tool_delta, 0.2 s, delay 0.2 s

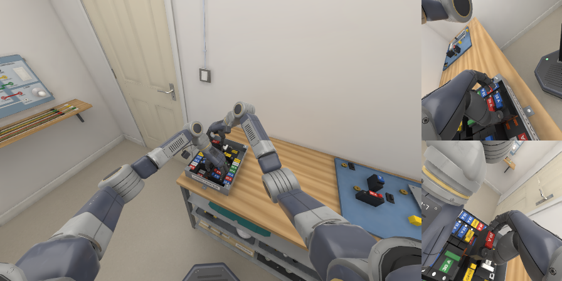R 26 507 534, 0 100 0, -89 0 46, 38, tips 15 19 124, 24 72 126, 7 72 125, -10 43 56, -22 42 51. L 22 568 385, 1 100 -1, -89 1 45, 54, tips 15 -12 125, 24 -81 126, 7 -81 126, -10 -41 61, -22 -40 55. Base. Head -3 43. Camera 672, 0 68 73, 100 0 0

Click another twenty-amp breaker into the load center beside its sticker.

R508513501500500500485t502526493i498488497m499487495r500500501l500500500 L533566466499499468499t500499500i500500500m500500500r500502504l500500503 B500500500
